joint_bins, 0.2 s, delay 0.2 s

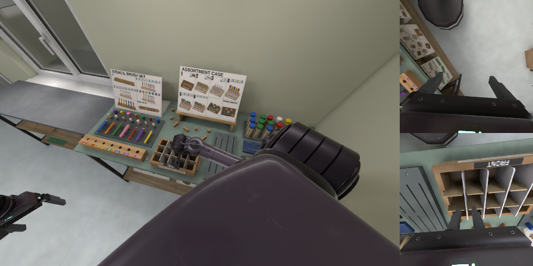R joints -4 21 -19 100 -14 -85 92, 436 -235 919, 17 -25 -95, 83 56 0, 24. L joints 95 54 -113 86 -71 4 122, 510 343 1067, 0 0 -100, 0 100 0, 110. Torso joints 932. Base. Head -41 54. Camera 111 -46 1633, 44 -38 -81, -65 -76 0

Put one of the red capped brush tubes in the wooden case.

125 128 131 130 127 130 127 57 129 129 129 133 127 126 132 255 128 121 115 128 128 128
